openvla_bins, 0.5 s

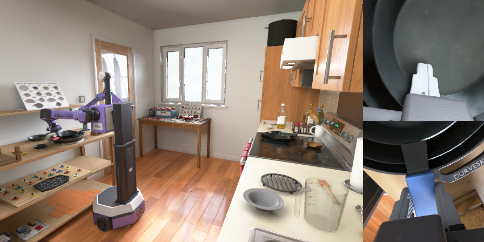R -1017 89 2071, 0 98 18, -65 -14 74, 33. L -1195 158 1929, 23 88 41, 96 -15 -23, 0. Base. Camera 574, 0 -98 -19

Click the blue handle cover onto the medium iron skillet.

127 136 128 128 128 129 63 128 128 128 128 128 128 0 128 128 128
